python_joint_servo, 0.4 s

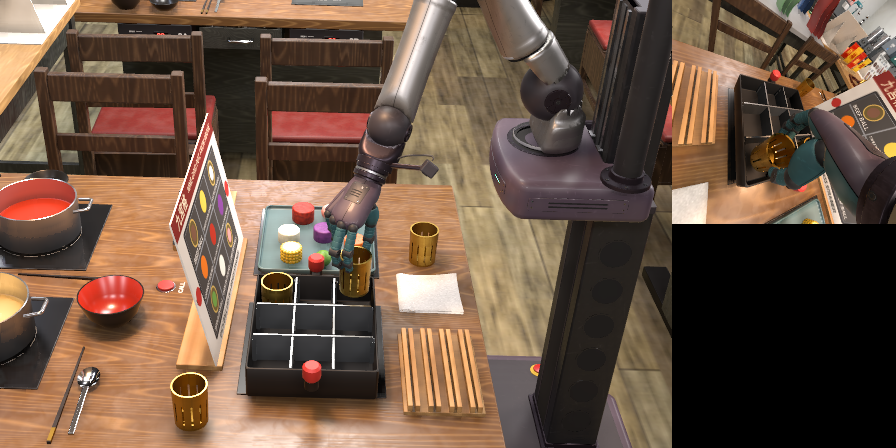R joints -1 35 28 121 -48 -7 13, 424 248 143, 0 0 -100, 57 82 0, 51, tips 15 13 124, 24 79 126, 7 79 125, -10 43 56, -22 42 51. Torso joints 699. Base. Camera 473 1589 1060, -1 -84 -54, -100 -1 3
arm.servo_j([-0.022, 0.610, 0.483, 2.118, -0.835, -0.115, 0.235])
arm.gripper.move(0.051)
arm.move_thumb(0.015, 0.013, 0.124)
arm.move_index(0.024, 0.079, 0.126)
arm.move_middle(0.007, 0.079, 0.125)
arm.move_ring(-0.010, 0.043, 0.056)
arm.move_little(-0.022, 0.042, 0.051)
torso.move(0.699)
base.move(0.000, 0.000, 0.000)

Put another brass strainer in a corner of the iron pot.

arm.servo_j([-0.188, 0.725, 0.278, 2.099, -0.730, -0.279, 0.142])
arm.gripper.move(0.037)
arm.move_thumb(0.015, 0.022, 0.123)
arm.move_index(0.023, 0.074, 0.125)
arm.move_middle(0.007, 0.075, 0.124)
arm.move_little(-0.021, 0.041, 0.051)
